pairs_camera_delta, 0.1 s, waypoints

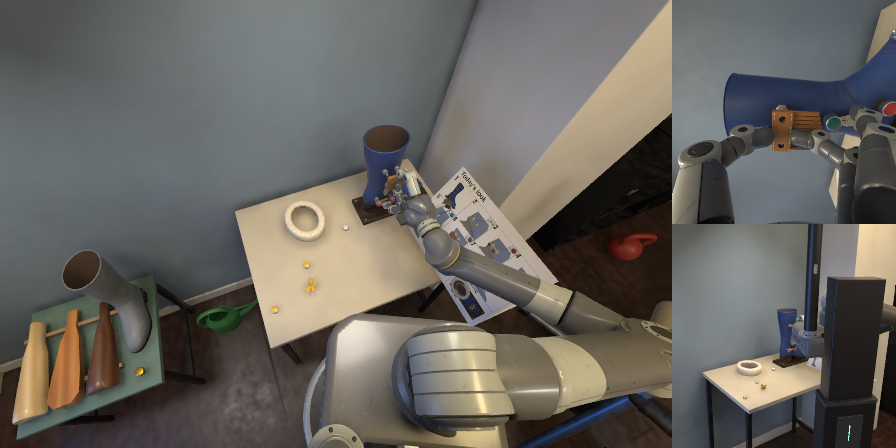R 189 -136 929, -35 -79 51, 1 54 84, 18, tips 0 -24 158, 30 95 177, 0 17 160, -30 108 170. Base. Head 5 59. Camera 1005, 0 -52 -86

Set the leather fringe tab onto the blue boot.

position x=-4 y=-9 z=+5 rotation rx=-0.1 ry=+0.1 rz=+0.1 grip=-15 thumb thumb_x=+0 thumb_y=+7 thumb_z=-3 middle middle_x=+0 middle_y=-11 middle_z=-5 ring ring_x=+0 ring_y=+0 ring_z=+0 | base forward=+0 left=+0 turn_left=+0.0 | head pan=-0.2 tilt=-0.1
